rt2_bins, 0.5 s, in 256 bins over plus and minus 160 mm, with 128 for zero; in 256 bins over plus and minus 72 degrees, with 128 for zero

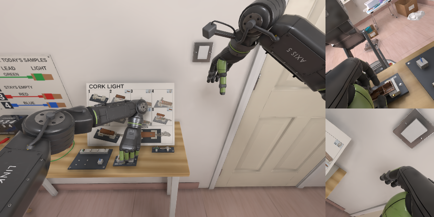R 550 -205 1108, 0 0 -100, 100 0 0, 96, tips 15 -12 123, 21 106 124, 4 106 125, -13 107 122, -28 104 102. L 467 149 817, -7 18 -98, 100 -4 -8, 10, tips 18 -29 106, 17 -65 108, 6 -43 70, -10 -41 61, -22 -40 55. Base. Camera 113 -3 1275, 85 -2 -52, -2 -100 0

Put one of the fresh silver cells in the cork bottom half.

0 128 128 128 128 128 128 0 128 128 128 128 128 128 128 128 128 128 128 128 128 128 128 128 128 134 128 128 130 227 128 128 128 128 128 128 128 128 129 128 128 130 128 128 130 128 128 128
